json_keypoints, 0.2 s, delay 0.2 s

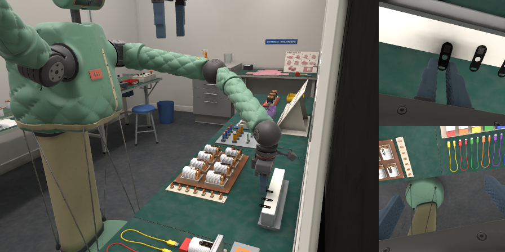R 676 -401 615, 0 0 -100, 0 -100 0, 110. L 898 -161 76, -1 0 -100, -7 -100 0, 13. Camera 958 -1064 624, -33 89 -33, 94 34 -3
{"right": {"points": [675.9, -401.5, 735.1, 675.6, -336.2, 615.2, 675.7, -466.2, 615.0]}, "left": {"points": [899.2, -160.6, 195.9, 897.0, -177.2, 75.9, 899.4, -144.3, 75.9]}}

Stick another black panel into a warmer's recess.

{"right": {"points": [675.8, -401.0, 735.4, 675.4, -335.7, 615.6, 675.5, -465.7, 615.2]}, "left": {"points": [852.6, -125.5, 206.8, 842.3, -139.9, 87.2, 844.5, -109.9, 87.2]}}
